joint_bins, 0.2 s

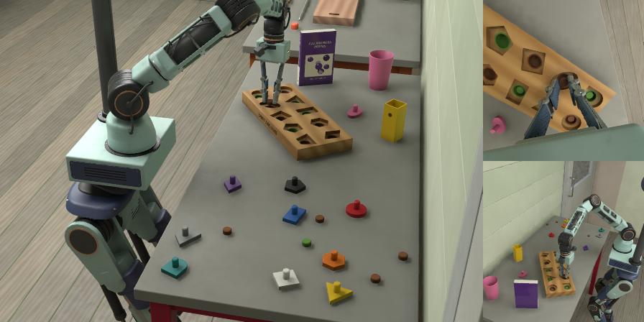R joints -22 51 58 86 -45 74 4, 329 439 976, -1 -10 -100, -99 12 0, 21. Torso joints 378. Base. Camera 677 -1547 1949, -19 84 -52, 98 22 1

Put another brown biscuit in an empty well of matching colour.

127 130 126 130 126 125 129 36 128 128 128 128
